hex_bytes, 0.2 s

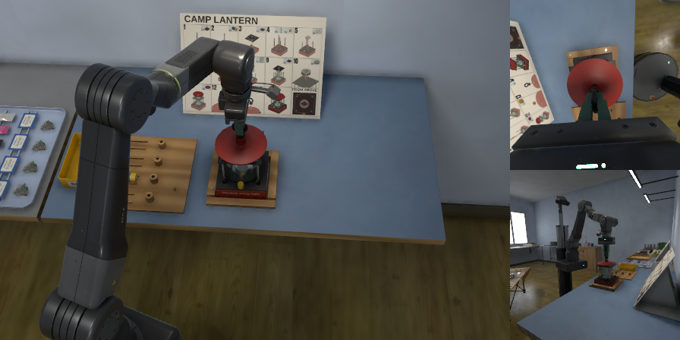R -66 1068 941, 0 100 0, -12 0 -99, 8. Camera 2067, -2 80 60, 100 3 0

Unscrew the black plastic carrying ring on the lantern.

7FF8008007FA8002E9FF1
